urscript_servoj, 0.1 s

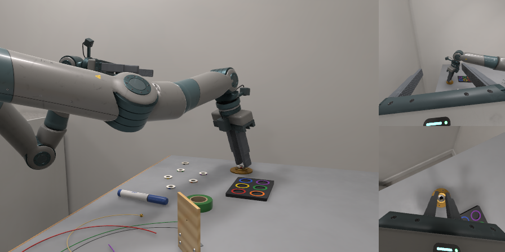R joints 72 0 -53 43 -136 81 18, 865 -31 31, 32 8 -94, 25 -97 0, 23. L joints 26 22 7 137 -127 73 5, 619 208 302, 83 -56 -7, -55 -83 10, 128. Torso joints 643. Camera 348 -933 310, 35 92 -16, 93 -36 -1
servoj([1.2552, 0.0032, -0.9169, 0.7460, -2.3748, 1.4136, 0.3186]) # right
rq_move(209) # right
servoj([0.4464, 0.3889, 0.1293, 2.3940, -2.2167, 1.2714, 0.0880]) # left
rq_move(0) # left
set_torso([0.643])

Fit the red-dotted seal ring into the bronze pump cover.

servoj([1.2502, 0.0030, -0.9187, 0.7420, -2.3757, 1.4058, 0.3168]) # right
rq_move(225) # right
